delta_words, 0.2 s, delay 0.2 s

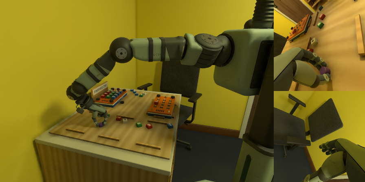R 605 188 1073, 0 100 0, -13 0 99, 81, tips 13 -10 103, 18 89 104, 3 90 105, -11 90 102. L -178 408 675, 0 100 0, -89 0 -46, 16, tips 13 -23 104, 20 -51 106, 6 -52 105, -9 -34 55. Base. Camera 433, 0 33 94, 100 0 0

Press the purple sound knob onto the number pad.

R right 0 L right 10 up 9 away 8 tipaway 0 close 15t502484495i498507497m499507497r500500498 B500500500
